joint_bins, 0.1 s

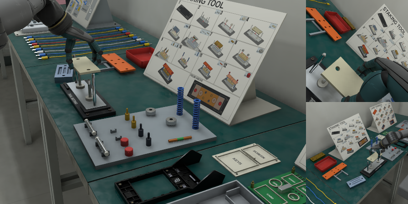R joints 70 82 98 137 -114 76 73, 434 59 109, 0 0 -100, 100 0 0, 51, tips 13 8 105, 18 71 105, 3 71 105. Torso joints 532. Base. Camera 176 -867 434, 41 81 -42, 89 -45 1

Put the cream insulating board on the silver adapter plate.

128 128 128 128 128 128 128 113 128 128 128 128 128 128 128 128 128 128 128 128 128
